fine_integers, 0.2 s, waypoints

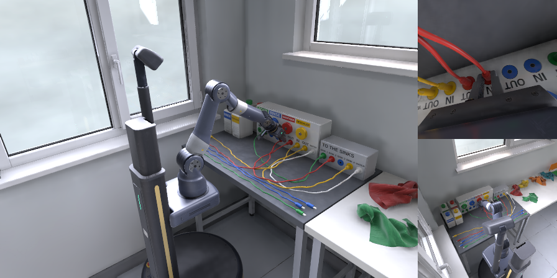R 644 -72 58, 66 -1 -75, 2 100 1, 17. Base. Camera -580 -1111 812, 51 75 -42, 81 -59 -6
64437,-7239,5777,232,24164,8,1749,0,0,0

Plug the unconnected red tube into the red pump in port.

63995,-7214,5812,255,24164,-7,2799,-14,-2,0
